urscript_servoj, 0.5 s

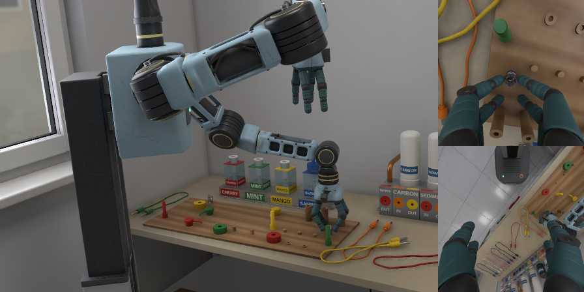R joints 109 21 -88 98 109 -96 -12, 411 -18 1257, 0 0 -100, 0 100 0, 112, tips 19 -66 131, 19 66 131, -19 66 131, -19 -66 131. L joints 34 21 -41 60 37 -79 -4, 515 228 837, 0 0 -100, -90 43 0, 21, tips 19 18 131, 19 -19 131, -19 -20 131, -19 19 131. Torso joints 858. Base. Camera 112 -1282 1482, 6 97 -24, 99 -8 -8
servoj([1.9072, 0.3665, -1.5302, 1.7095, 1.9047, -1.6841, -0.2021]) # right
rq_move(0) # right
set_thumb([0.019, -0.066, 0.131]) # right
set_index([0.019, 0.066, 0.131]) # right
set_middle([-0.019, 0.066, 0.131]) # right
set_ring([-0.019, -0.066, 0.131]) # right
servoj([0.5869, 0.3685, -0.7175, 1.0545, 0.6423, -1.3776, -0.0772]) # left
rq_move(207) # left
set_thumb([0.019, 0.018, 0.131]) # left
set_index([0.019, -0.019, 0.131]) # left
set_middle([-0.019, -0.020, 0.131]) # left
set_ring([-0.019, 0.019, 0.131]) # left
set_torso([0.858])
set_base([0.000, 0.000, 0.0000])

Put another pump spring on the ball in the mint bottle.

rq_move(217) # left
set_thumb([0.019, 0.016, 0.130]) # left
set_index([0.019, -0.017, 0.130]) # left
set_middle([-0.019, -0.013, 0.131]) # left
set_ring([-0.019, 0.010, 0.131]) # left
set_base([0.000, 0.000, 0.0003])
